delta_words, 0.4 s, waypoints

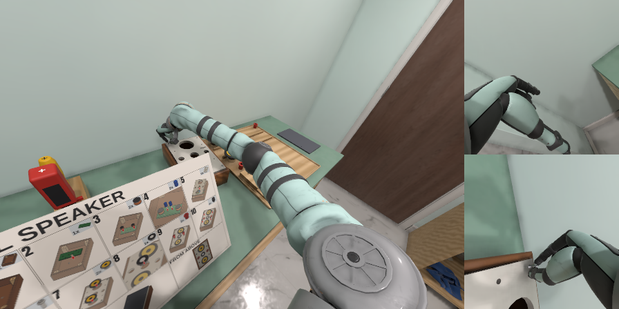R -205 428 579, 7 95 31, -95 -3 31, 2, tips 12 28 105, 13 49 106, 5 37 60. L -580 210 -125, -11 99 8, 80 14 -58, 61, tips 13 11 103, 13 -89 104, 5 -37 63. Base. Head -43 29. Camera 527, 10 62 78, 99 -16 0

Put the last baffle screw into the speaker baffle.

R tipaway 0 open 7t500497500i499505500m500500501 L left 1 tipaway 1 open 1t500500500i501500500m500500501 B500500500 E501500
